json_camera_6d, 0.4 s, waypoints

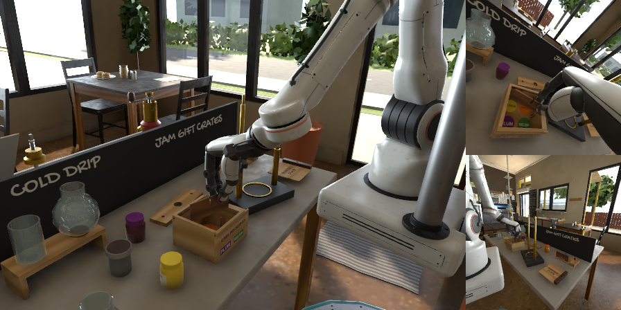R -31 94 853, -13 87 48, -59 -46 66, 0, tips 22 57 176, 34 76 179, 9 77 177, -14 61 80, -31 59 72. Base. Camera 1322, 4 -92 -38
{"arm": {"position": [-0.031, 0.094, 0.853], "rotation": [-0.793, 0.201, -0.575, -0.595, -0.459, 0.660], "gripper": 0.000, "thumb": [0.022, 0.057, 0.176], "index": [0.034, 0.076, 0.179], "middle": [0.009, 0.077, 0.177], "ring": [-0.014, 0.061, 0.080], "little": [-0.031, 0.059, 0.072]}, "base": [0.000, 0.000, 0.000]}

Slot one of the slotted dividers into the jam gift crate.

{"arm": {"position": [-0.034, 0.103, 0.861], "rotation": [-0.676, 0.250, -0.693, -0.721, -0.418, 0.552], "gripper": 0.000, "thumb": [0.024, 0.080, 0.167], "index": [0.031, 0.064, 0.174], "middle": [0.008, 0.067, 0.173], "ring": [-0.014, 0.062, 0.079], "little": [-0.030, 0.059, 0.073]}, "base": [0.000, 0.000, 0.000]}
